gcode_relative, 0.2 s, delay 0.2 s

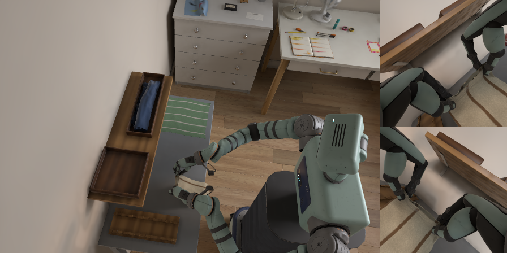R 595 -76 917, 42 27 -87, 87 14 47, 0, tips 14 27 104, 18 37 104, 5 38 105. L 597 13 919, 41 -29 -87, -87 17 -47, 0, tips 13 -25 104, 16 -37 104, 3 -35 104. Base. Camera 517 456 2111, 3 -55 -83, -99 -11 4

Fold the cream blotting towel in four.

G4 P0
